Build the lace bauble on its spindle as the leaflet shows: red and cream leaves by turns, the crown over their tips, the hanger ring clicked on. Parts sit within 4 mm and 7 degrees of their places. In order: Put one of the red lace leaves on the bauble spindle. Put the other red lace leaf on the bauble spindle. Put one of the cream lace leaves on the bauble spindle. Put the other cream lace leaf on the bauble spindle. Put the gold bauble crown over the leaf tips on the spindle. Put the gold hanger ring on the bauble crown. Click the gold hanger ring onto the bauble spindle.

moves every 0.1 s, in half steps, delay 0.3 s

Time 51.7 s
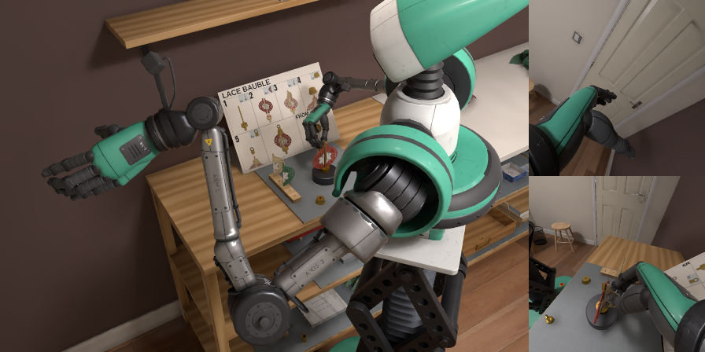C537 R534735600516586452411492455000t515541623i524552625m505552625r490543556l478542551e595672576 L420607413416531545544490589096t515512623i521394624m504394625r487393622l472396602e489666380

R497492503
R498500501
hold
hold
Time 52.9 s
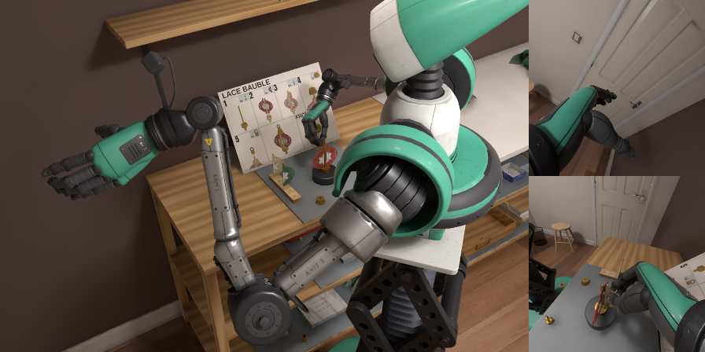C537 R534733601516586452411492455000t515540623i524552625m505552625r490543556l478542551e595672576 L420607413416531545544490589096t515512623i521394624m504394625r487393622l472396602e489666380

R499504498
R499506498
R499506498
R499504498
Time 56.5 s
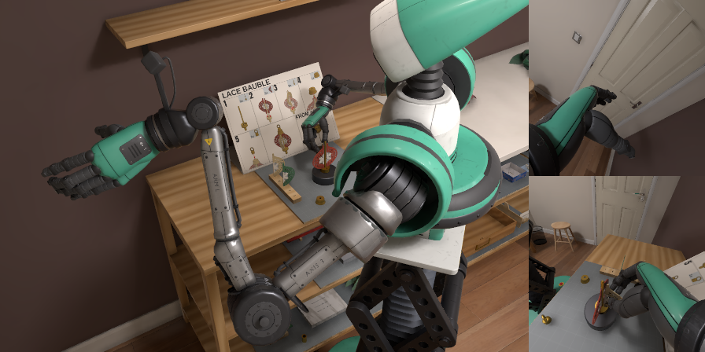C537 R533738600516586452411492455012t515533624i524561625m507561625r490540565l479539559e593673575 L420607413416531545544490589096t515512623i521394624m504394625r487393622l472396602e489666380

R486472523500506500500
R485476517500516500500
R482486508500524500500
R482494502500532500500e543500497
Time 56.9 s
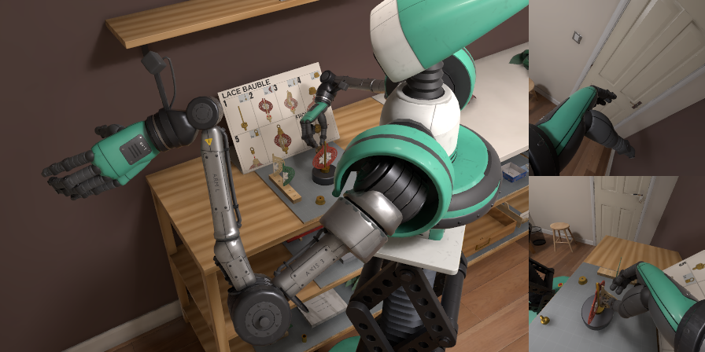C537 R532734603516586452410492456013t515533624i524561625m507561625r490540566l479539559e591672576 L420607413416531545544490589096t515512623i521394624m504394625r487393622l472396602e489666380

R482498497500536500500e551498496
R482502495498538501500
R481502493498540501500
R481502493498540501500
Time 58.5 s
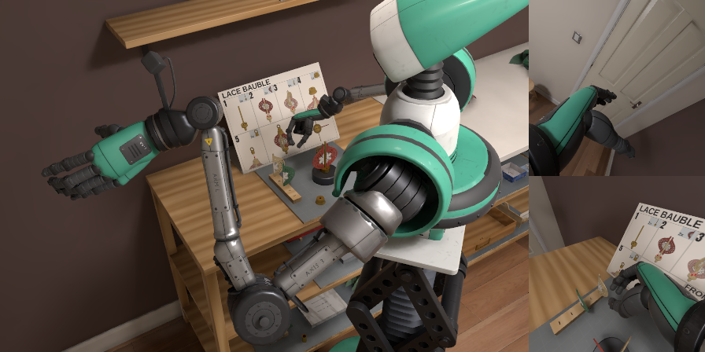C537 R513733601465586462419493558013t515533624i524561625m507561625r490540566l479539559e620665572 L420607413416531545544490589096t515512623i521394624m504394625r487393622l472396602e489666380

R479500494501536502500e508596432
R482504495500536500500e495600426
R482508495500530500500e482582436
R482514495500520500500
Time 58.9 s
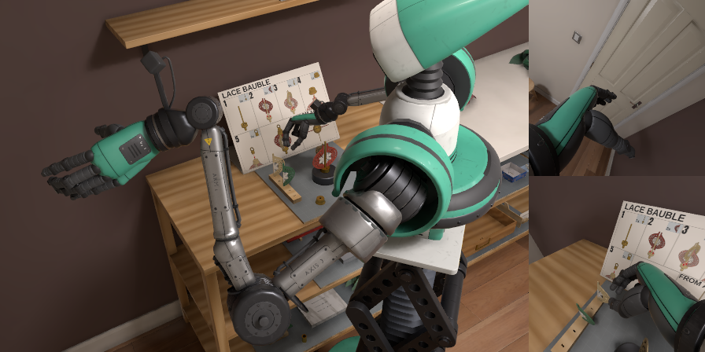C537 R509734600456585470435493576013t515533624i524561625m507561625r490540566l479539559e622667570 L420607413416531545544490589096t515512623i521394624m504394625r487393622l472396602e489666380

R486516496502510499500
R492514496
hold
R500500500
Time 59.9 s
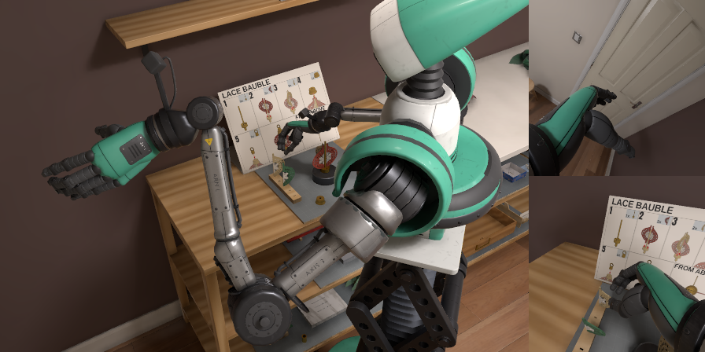C537 R504737598451585480451493587013t515533624i524561625m507561625r490540566l479539559e618686556 L420607413416531545544490589096t515512623i521394624m504394625r487393622l472396602e489666380

R483524499500498500500
R484522497
R488520495
R491514497
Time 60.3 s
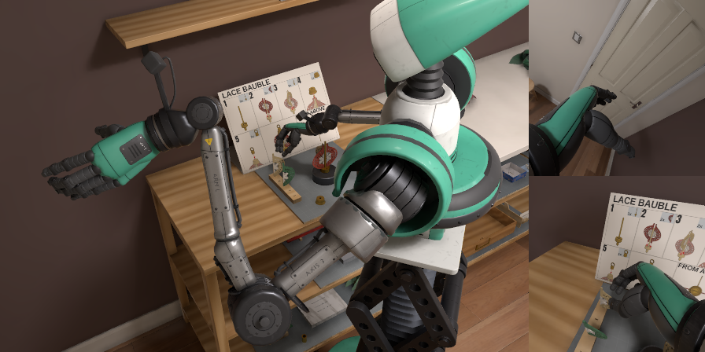C537 R502740599451585480451493587013t515533624i524561625m507561625r490540566l479539559e615687556 L420607413416531545544490589096t515512623i521394624m504394625r487393622l472396602e489666380

R495510497
R497506499
hold
hold
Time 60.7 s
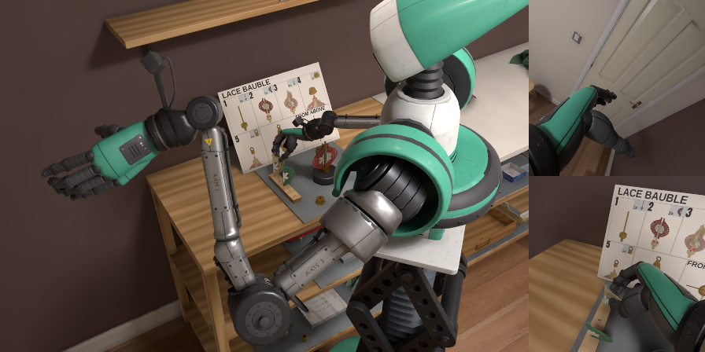C537 R499744598452585479450493586013t515533624i524561625m507561625r490540566l479539559e612689555 L420607413416531545544490589096t515512623i521394624m504394625r487393622l472396602e489666380

Rt500501500i500498500m500497500
Rt500503500i500496500m500495500
hold
Rt500503501i500496500m500495500
Rt500503501i500496500m500495500
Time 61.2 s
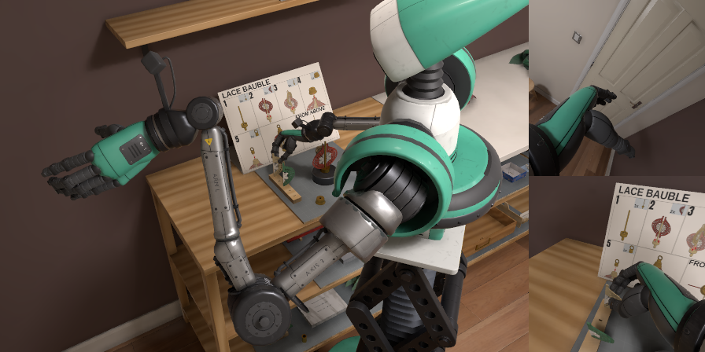C537 R498745598452585479450493586012t515533624i524561625m507560625r490540566l479539559e611690555 L420607413416531545544490589096t515512623i521394624m504394625r487393622l472396602e489666380

Rt500503500i500496500m500495500
Rt500505500i500495500
Rt500503500i500497500m500499500
Rt501509497i499497499m499496498r500500499
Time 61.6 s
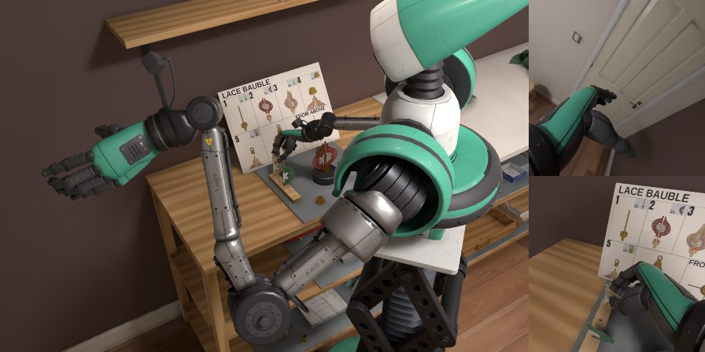C537 R498745598452585479450493586003t515537625i524556625m507554625r490540566l479539559e611690555 L420607413416531545544490589096t515512623i521394624m504394625r487393622l472396602e489666380

Rt502517494i498494497m499492496r500500497l501501498
Rt502522491i497492496m499489494
Rt502520491i497491496r500500497l501501497
Rt502521491i497490496m498489494r500500497
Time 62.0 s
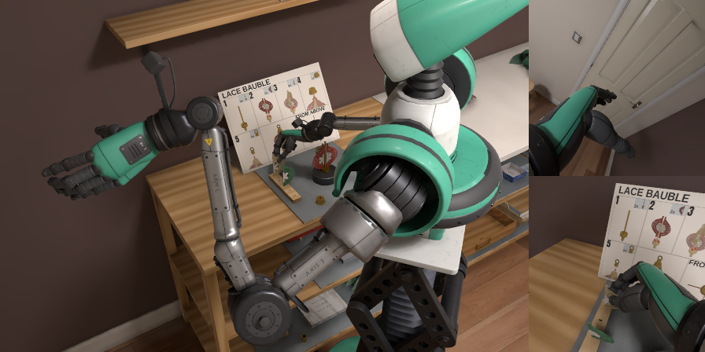C537 R498745598452585479450493586000t515538625i524553626m507552626r490540566l479539559e611690555 L420607413416531545544490589096t515512623i521394624m504394625r487393622l472396602e489666380

Ri498490496l500500498
Rm497489494r500500497l500500498
R500498500
R500494500r500501497l500501498
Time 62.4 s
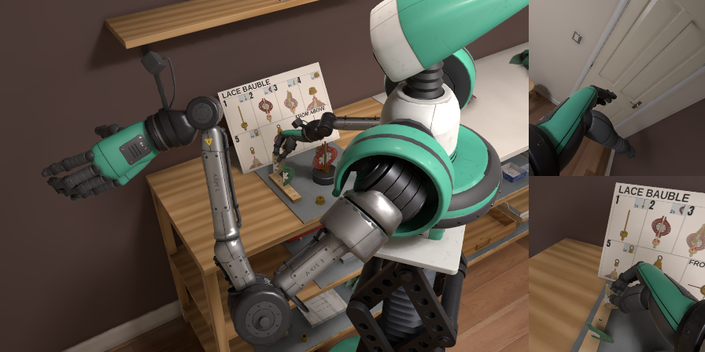C537 R498745598452585479450493586000t515540624i523553625m508551625r490540562l479540556e611690555 L420607413416531545544490589096t515512623i521394624m504394625r487393622l472396602e489666380

R500488500
R503476501r500501498l500501498
R504462501
R511452494500506500500r500501498l500501498
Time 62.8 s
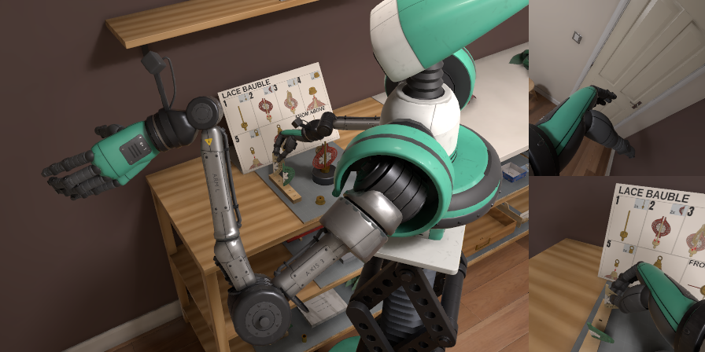C537 R498745598452585479450493586000t515540624i523552625m508551625r490540559l479540554e611690555 L420607413416531545544490589096t515512623i521394624m504394625r487393622l472396602e489666380

R519450488500514500500
R524452476500522500500
R526456464499530498500m497488494r500502499e516532438
R530462461499536498500e509534430
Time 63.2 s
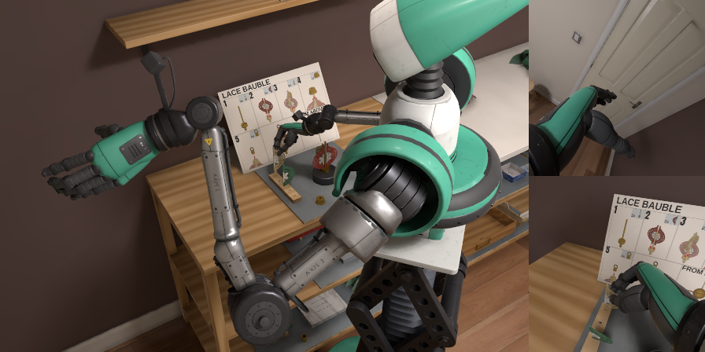C537 R500737598451585480452493587000t515540624i523552625m508551625r490541557l478541552e614688555 L420607413416531545544490589096t515512623i521394624m504394625r487393622l472396602e489666380

R533466464500540500500e504534425
R533470466500540500500
R535476470499538498500m503491495
R535480472499538498500
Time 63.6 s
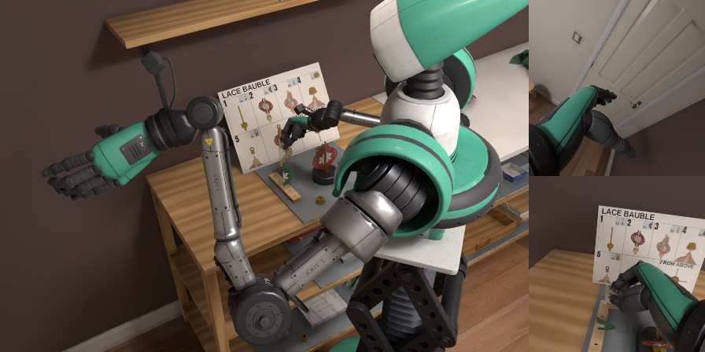C537 R505728591449585491471493596000t515540624i523552625m503550625r490543556l478542551e617694543 L420607413416531545544490589096t515512623i521394624m504394625r487393622l472396602e489666380

R536484474500540500500
R535488478500540500500t501521492m501490494e490510455
R536492480499538498500e497502484
R537498484499538498500e498500494
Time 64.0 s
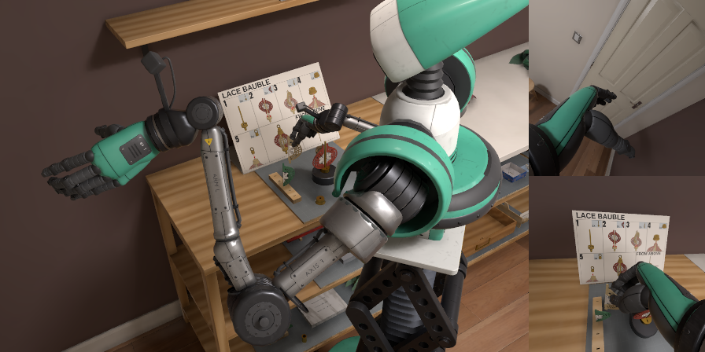C537 R513722586448585506500493600000t515540624i523553625m504550625r490543556l478542551e616700528 L420607413416531545544490589096t515512623i521394624m504394625r487393622l472396602e489666380

R536502488499538498500e498500501
R537506492499538498500e494504494
R539510496497538499500e492504496
R539516498497540499500e493502504
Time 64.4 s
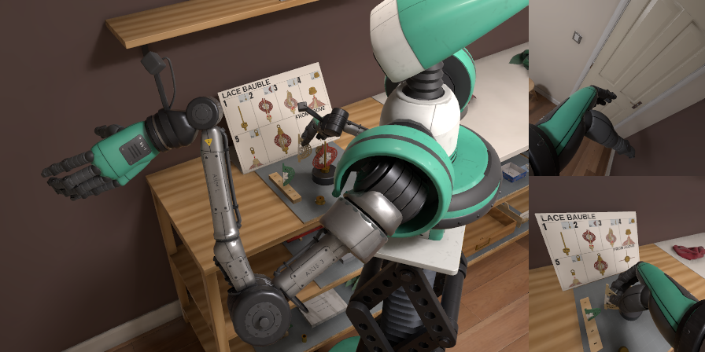C537 R521720582452585521529493595000t515540624i523553625m505550625r490543556l478542551e616701521 L420607413416531545544490589096t515512623i521394624m504394625r487393622l472396602e489666380

R540518502499540498500t500520491e490504495
R542522506499538498500e489506491
R540526508499538498500e494504506
R540528513499536498500e492502507
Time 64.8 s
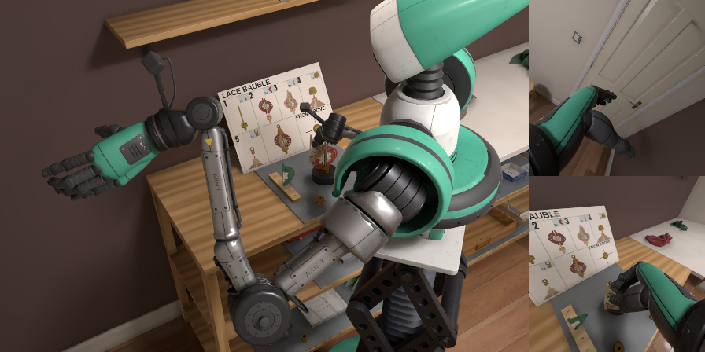C537 R530721581461586533555494583000t515540624i523553625m505550625r490543556l478542551e615701521 L420607413416531545544490589096t515512623i521394624m504394625r487393622l472396602e489666380

R535528516499532498500e487504494
R522528516498524501500e485506492
R511524513500514500500
R501518510499506498500
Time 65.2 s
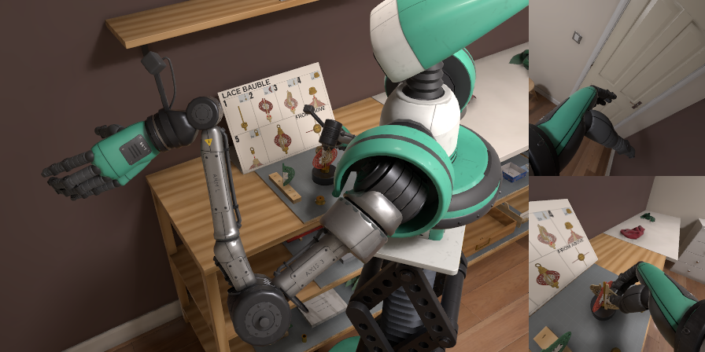C537 R540727584472586543576493564000t515540624i523553625m505550625r490543556l478542551e613702521 L420607413416531545544490589096t515512623i521394624m504394625r487393622l472396602e489666380

R498510507
R499504504t499520492
hold
hold
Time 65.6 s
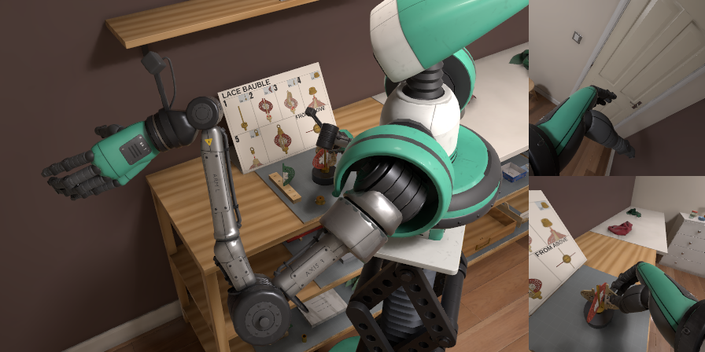C537 R543732587478586545584493554000t515540624i523553625m505550625r490543556l478542551e610703520 L420607413416531545544490589096t515512623i521394624m504394625r487393622l472396602e489666380

hold
hold
R494498500503500497500
R488496502506500494500
R489498504506500492500
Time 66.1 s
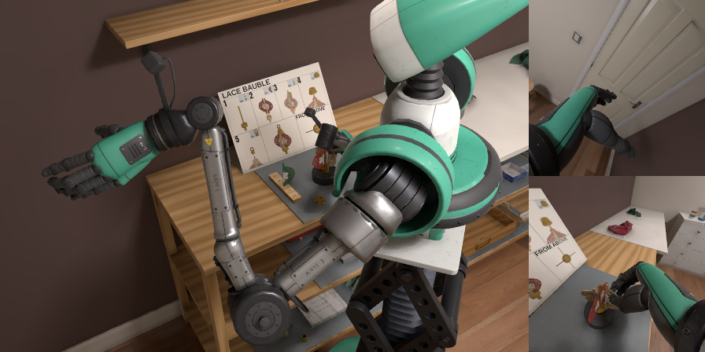C537 R543733587478587545584493554000t515540624i523552625m505550625r490543556l478542551e610703520 L420607413416531545544490589096t515512623i521394624m504394625r487393622l472396602e489666380

R490502503505500494500
R495502504503500497500
hold
R501502502
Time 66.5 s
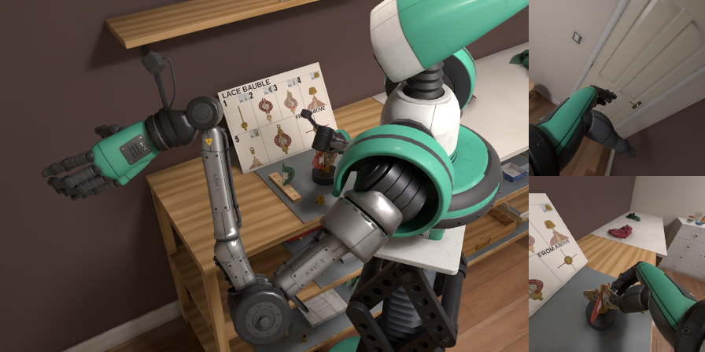C537 R541732588482586548583488554000t515540624i523552625m505550625r490543556l478542551e608704521 L420607413416531545544490589096t515512623i521394624m504394625r487393622l472396602e489666380

hold
hold
hold
Rt498520492
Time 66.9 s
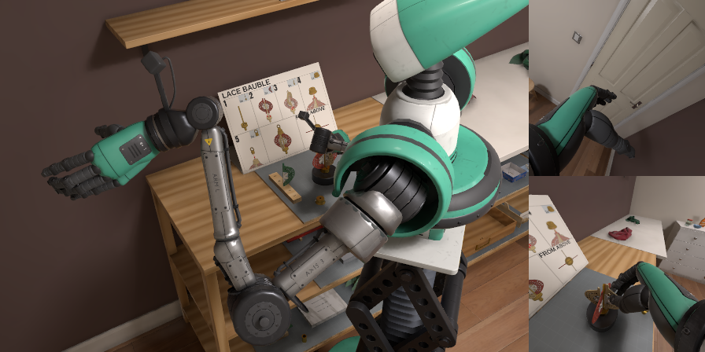C537 R541733588483585549583486554000t515540624i523552625m505550625r490543556l478542551e607704522 L420607413416531545544490589096t515512623i521394624m504394625r487393622l472396602e489666380

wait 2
R502500499
R504502499
R504504501
R503506501
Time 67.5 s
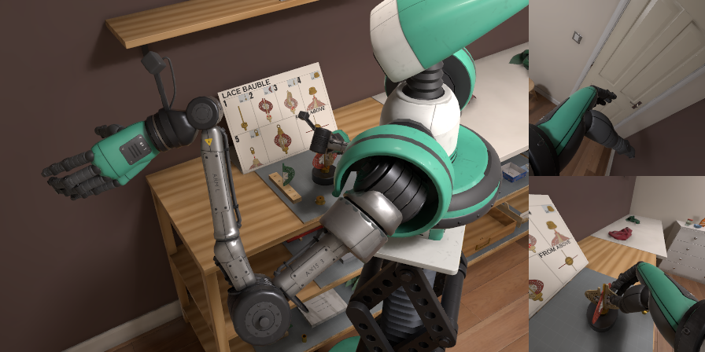C537 R541733588483585549583486554000t514540624i523552625m505550625r490543556l478542551e607704522 L420607413416531545544490589096t515512623i521394624m504394625r487393622l472396602e489666380

R501506502
R501504502
R501504502
R502506499
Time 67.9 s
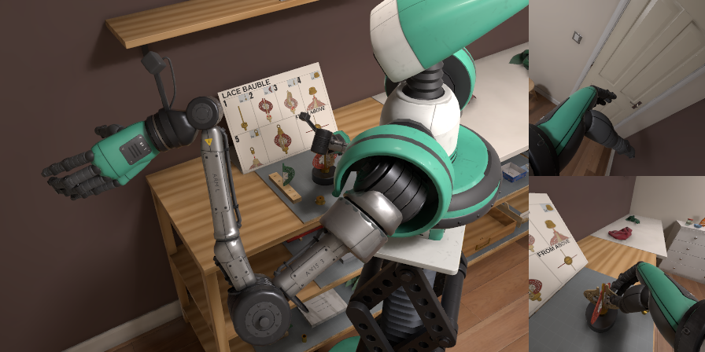C537 R541734588483585549583486554000t514540624i523552625m505550625r490543556l478542551e607704522 L420607413416531545544490589096t515512623i521394624m504394625r487393622l472396602e489666380

R502506499
R500504500
R500502500
hold
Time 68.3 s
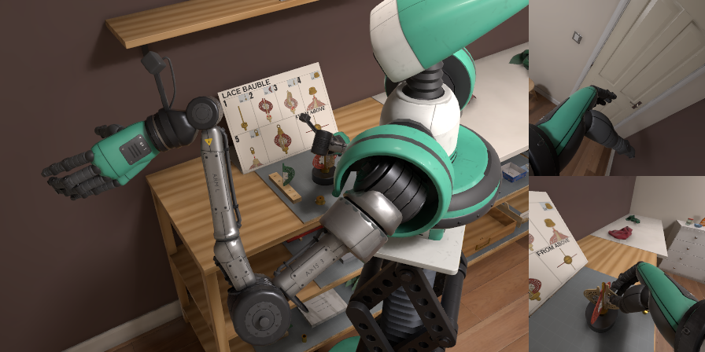C537 R541735589483585549583486554000t514540624i523552625m505550625r490543556l478542551e608704521 L420607413416531545544490589096t515512623i521394624m504394625r487393622l472396602e489666380

hold
R500504500
R500506500
R500508500
R500508500
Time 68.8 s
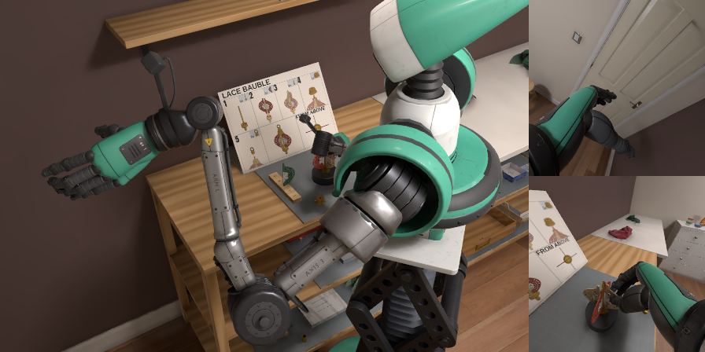C537 R541736589483585549583486554000t514540624i523552625m505550625r490543556l478542551e608704521 L420607413416531545544490589096t515512623i521394624m504394625r487393622l472396602e489666380

hold
R500502500t498515494i498492497m500492496
Rt499505498i499497499m500497498
Rt500499500i500501500m500501500
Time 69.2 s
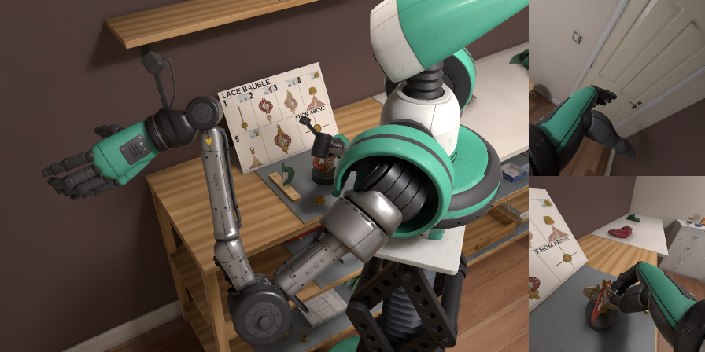C537 R541737589483585549583486554000t514540624i523552625m505550625r490543556l478542551e608704521 L420607413416531545544490589096t515512623i521394624m504394625r487393622l472396602e489666380

Rt500499500i500502500m500501500
Rt500499500i500502500m500502500
Rt500498500i500502500m500502500
Rt500494500i500505500m500508500r500499501l500499501
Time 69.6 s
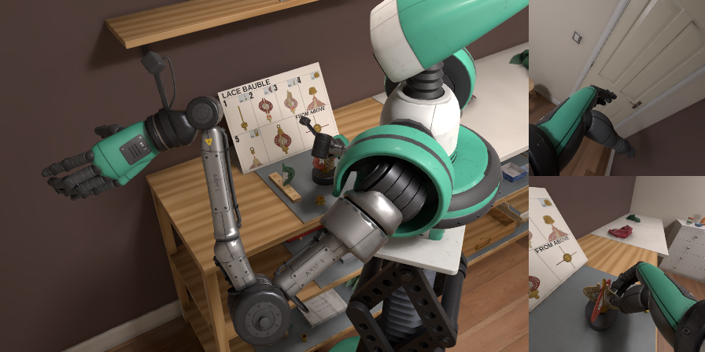C537 R541738589483585549583486554000t515538625i523553625m505552626r490543556l478542551e607704521 L420607413416531545544490589096t515512623i521394624m504394625r487393622l472396602e489666380

Ri500506500m500508500r500499502
R500500500t500497500m501506500r500498506l501498505
Rr500499504l501499503
Rr500497504l500500504
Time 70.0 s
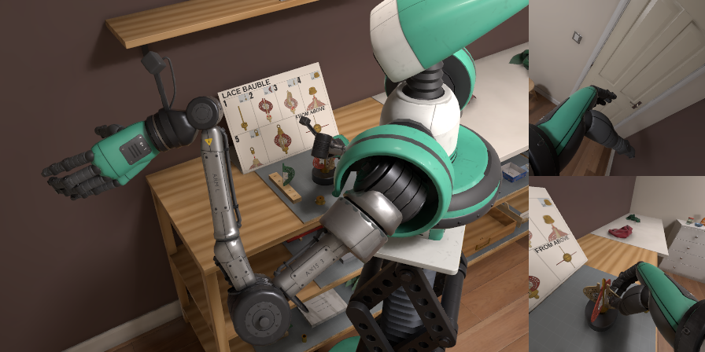C537 R541738589483585549583486554007t515535625i523557625m505557626r490543556l478541551e607704521 L420607413416531545544490589096t515512623i521394624m504394625r487393622l472396602e489666380

Rr500499505l500499504
hold
Rl501499503
Rr500500502
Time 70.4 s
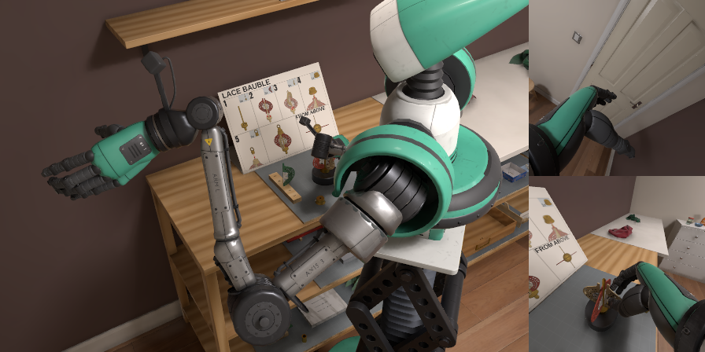C537 R541738589483585549583486554013t515533625i523561625m506561626r491540561l478540556e607704521 L420607413416531545544490589096t515512623i521394624m504394625r487393622l472396602e489666380

hold
R503494495
R505488490
R509478482
R510468478
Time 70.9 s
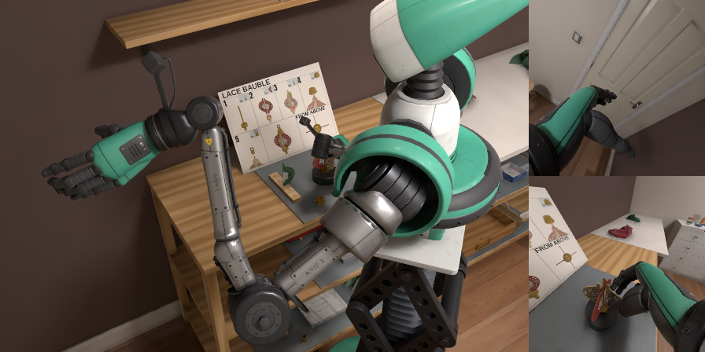C537 R541738589483585549583486554013t515533625i523561625m506561626r491540566l479539559e607704521 L420607413416531545544490589096t515512623i521394624m504394625r487393622l472396602e489666380

R510458478e512496498
R508454481e509498503
R506460487e505498503
R502472493
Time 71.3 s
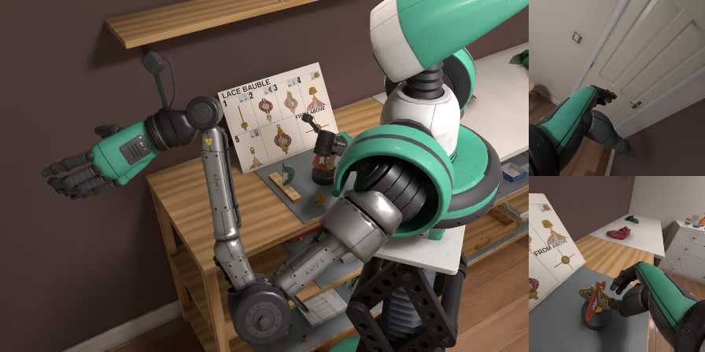C537 R543732584483585549583486554013t515533625i523561625m506561626r491540566l479539559e610703519 L420607413416531545544490589096t515512623i521394624m504394625r487393622l472396602e489666380

R501486497
R500496500
hold
hold
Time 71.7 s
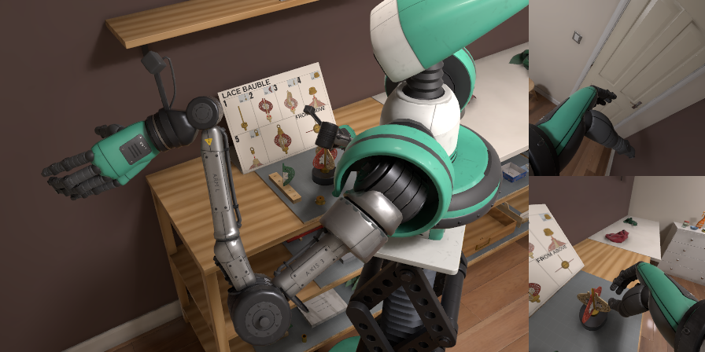C537 R544724582483585549583486554013t515533625i523561625m506561626r491540566l479539559e611703520 L420607413416531545544490589096t515512623i521394624m504394625r487393622l472396602e489666380

hold
Rt500495501i500507502m500497497
Rt500482502i499521503m499487485
Rt500466501i498535501m499482467
Rt501462498i495536497m500488459
Rt501471496i495525495m501497467
Ri494512496m501501482
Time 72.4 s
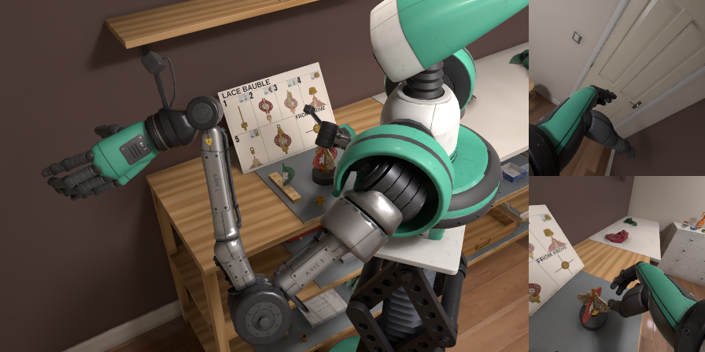C537 R544724582483585549583486554020t515528626i523568627m506556621r491540566l479539559e611703520 L420607413416531545544490589096t515512623i521394624m504394625r487393622l472396602e489666380

Rm500500492
hold
Rm500500498
hold
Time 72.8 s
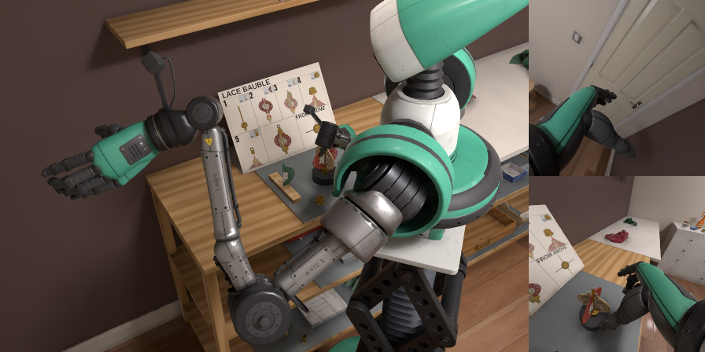C537 R544724582483585549583486554069t515490624i518604624m506544578r491540566l479539559e611703520 L420607413416531545544490589096t515512623i521394624m504394625r487393622l472396602e489666380

Rt500508502i500492502
R501500497500496500500t500513502i500486502
R500500494501488502500t500517501i500483501
R498502488499478504500i500487500
R499504484499470504500t500510500i500488500
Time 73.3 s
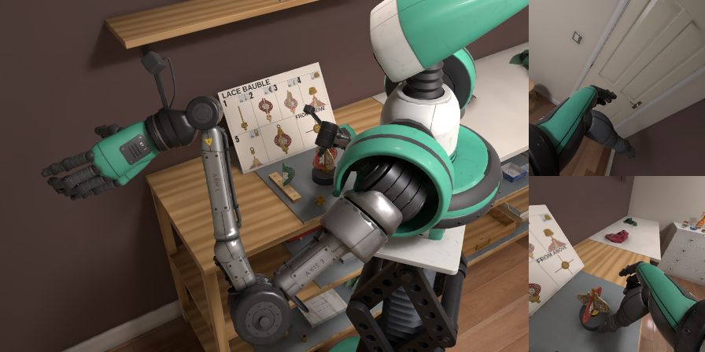C537 R544724582483585549583486554070t515489623i515604624m506544574r491540566l479539559e611703520 L420607413416531545544490589096t515512623i521394624m504394625r487393622l472396602e489666380

R500506479499464504500t500511500i500493500
R500510479497462505500t500507500i500494500e570464509
R498514480498462507500i500495500e568458516
R498518480498462507500t500503500
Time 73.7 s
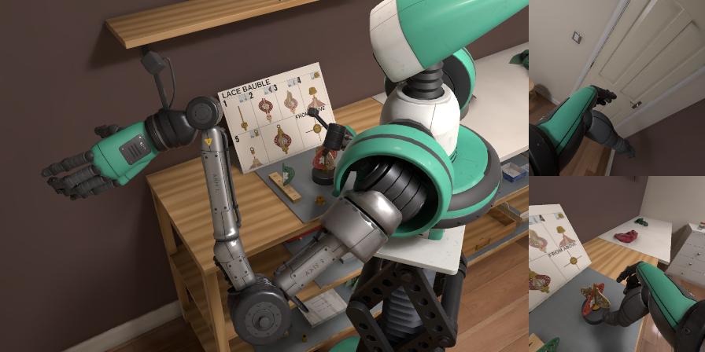C537 R544725580474585546574488566043t516506624i515585625m506544574r491540566l479539559e618700519 L420607413416531545544490589096t515512623i521394624m504394625r487393622l472396602e489666380

R498522480497460505500
R498526482497460505500t500501500i500498500
R496532482497462505500t500507499i500491499m500500499r499501498l500500499e546452527
R496536480497462505500t500501500i500499500m500499500r499500500l500500501e539452532
